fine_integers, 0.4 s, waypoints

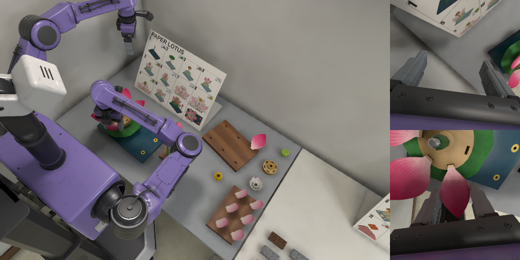R 308 97 150, 0 1 -100, 48 -88 -1, 52. L 620 276 258, 0 0 -100, -80 -59 0, 94. Base. Camera -4 -458 1085, 46 26 -85, 59 -80 7
30834,9722,14951,-30345,-7723,-34,5164,61962,27610,25809,28026,-14145,-65,9400,0,0,0

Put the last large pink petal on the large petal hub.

30794,9677,16931,-30343,-7727,-35,6591,61961,27615,25808,28027,-14145,-65,9400,-9,0,0
